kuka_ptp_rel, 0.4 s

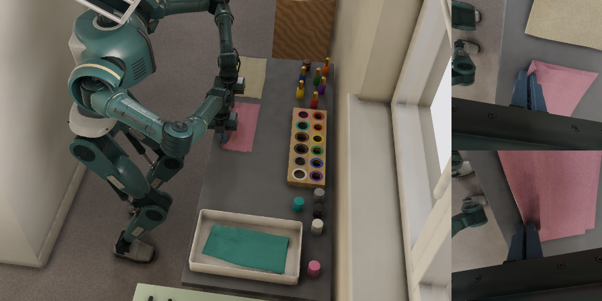R joints 86 29 -105 107 -102 74 -10, 414 -78 15, 6 0 -100, 100 1 6, 2. L joints 80 35 -98 110 74 -80 -12, 411 112 14, 6 1 -100, 100 2 6, 2. Torso joints 369. Base. Camera 642 -1345 1399, -11 66 -75, 99 17 0

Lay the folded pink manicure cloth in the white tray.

R: PTP_REL {A1 2.30, A2 0.48, A3 2.38, A4 -0.67, A5 5.07, A6 2.87, A7 -2.38}
R: GRIP(0.0)
L: PTP_REL {A1 2.26, A2 -0.36, A3 2.33, A4 -1.75, A5 5.18, A6 -2.91, A7 -2.58}
L: GRIP(0.3)
